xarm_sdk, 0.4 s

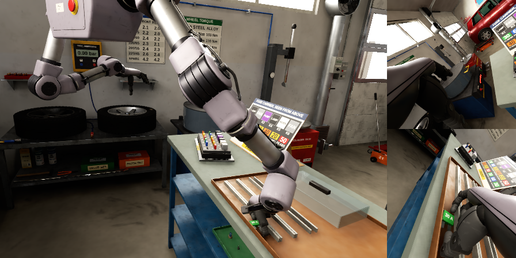R 191 -564 4, 16 -8 -98, 72 69 6, 25, tips 16 19 107, 23 75 110, 5 43 74, -11 40 66, -27 38 60. L 408 288 310, 47 8 -88, -88 10 -46, 96, tips 15 12 123, 26 -105 124, 5 -106 125, -16 -106 122, -40 -102 103. Base. Camera -458 -799 508, 75 60 -29, 64 -77 5
right.set_servo_cartesian([191.3, -563.9, 3.9, 176.6, 9.6, 133.4])
right.set_gripper_position(219)
right.move_thumb(15.6, 19.3, 107.5)
right.move_index(23.4, 74.7, 109.7)
right.move_middle(5.0, 43.3, 74.3)
right.move_ring(-11.3, 40.1, 66.2)
right.move_little(-27.1, 38.0, 59.7)
left.set_servo_cartesian([407.8, 287.6, 309.9, -152.1, 6.8, -93.0])
left.set_gripper_position(850)
left.move_thumb(15.0, 12.0, 123.1)
left.move_index(25.9, -105.4, 124.4)
left.move_middle(5.0, -106.2, 125.3)
left.move_ring(-16.1, -106.3, 121.7)
left.move_little(-39.7, -102.0, 103.2)
base.move(0.0, 0.0, 0.0)

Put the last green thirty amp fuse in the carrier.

right.set_servo_cartesian([191.5, -563.0, 1.5, 176.5, 9.6, 133.4])
right.set_gripper_position(180)
right.move_thumb(15.7, 23.1, 108.3)
right.move_index(23.4, 70.6, 109.4)
right.move_middle(5.0, 43.3, 74.7)
right.move_ring(-11.3, 39.3, 66.2)
right.move_little(-27.0, 38.3, 59.4)
left.set_servo_cartesian([407.9, 288.0, 309.9, -152.1, 6.8, -93.0])
base.move(0.1, 0.2, 0.0)
